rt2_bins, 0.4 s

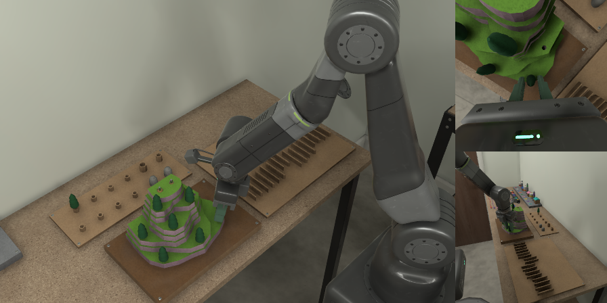R 440 172 54, 14 12 -98, 65 -76 0, 27. Base. Camera -143 697 972, 53 -50 -68, -69 -72 -1

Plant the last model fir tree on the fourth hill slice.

0 128 128 140 128 128 128 192 128 128 128
